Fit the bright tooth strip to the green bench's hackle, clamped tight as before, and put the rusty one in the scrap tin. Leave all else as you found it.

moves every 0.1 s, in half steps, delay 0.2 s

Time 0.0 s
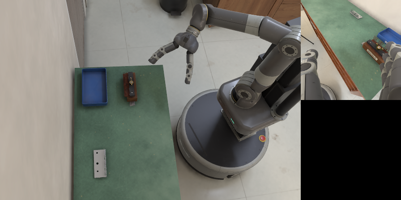C562 R551802444453551428415496553152t500408676i530590678m500590678r470590678e662739441

hold
Ri500503499r500503499
Ri500513494r500513494
Ri500520490r500520490
Ri500528483r500528483
Ri500522485r500522485
Ri500512491r500512491
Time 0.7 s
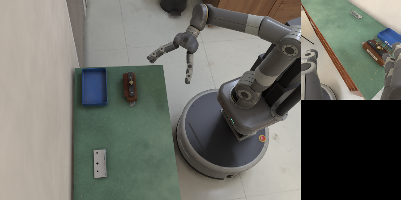C562 R551802444453551428415496553152t500408676i530606671m500590678r470606671e662739441

Ri500506495r500506495
Ri500503497r500503497
hold
R500496500i500502498r500502498
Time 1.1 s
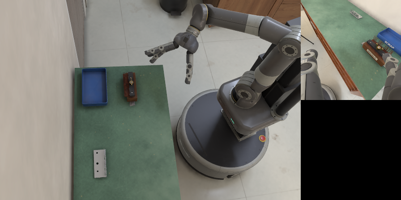C562 R551802444453551428415496553152t500407676i530623659m500590678r470623659e662739441

R500490500i500504496r500504496e500490500
R500480500i500504496r500504496e500476500
R500470500e500466500
R500460500i500504496r500504496e500462500
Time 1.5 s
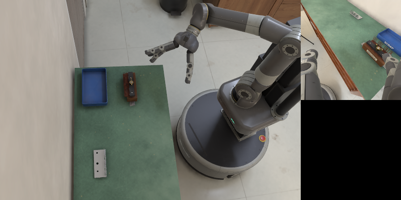C562 R551800444453551428415496553152t500407676i530622659m500590678r470622659e662738441

R500452500e502460499
R500450500e502460499
R500456500e502460499
R500460500e500460500
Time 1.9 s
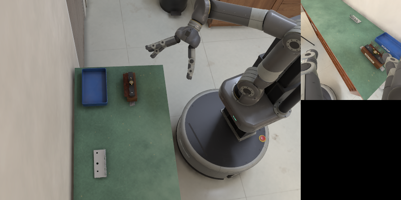C562 R551791444453551428415496553152t500407676i530622660m500590678r470622660e663730441

R500462500e500460500
R500460500e500460500
R500462500e500460500
R500460500e500460500
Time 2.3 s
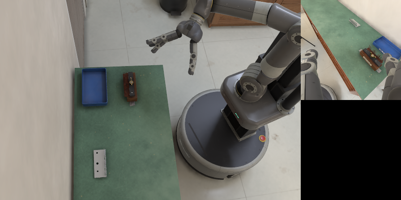C562 R551782444453551428415496553152t500407676i530622660m500590678r470622660e663721441

R500462500e500460500
R500460500e500460500
R500462500e500460500
R500460500e500460500
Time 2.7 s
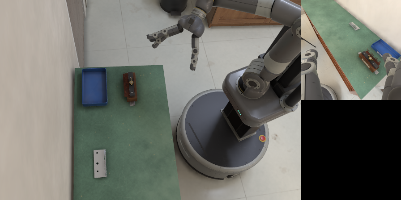C562 R551773444453551428415496553152t500407676i530622660m500590678r470622660e663713441

R500460500e500460500
R500460500e500460500
R500460500e500460500
R500460500e500460500
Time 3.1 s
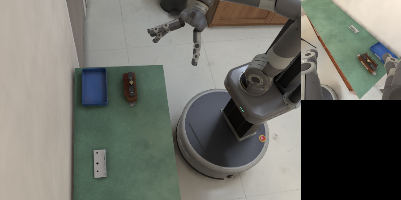C562 R551764444453551428415496553152t500407676i530622660m500590678r470622660e663704441

R500460500e500460500
R500462500e500460500
R500464500e498460501
R500470500e496460502
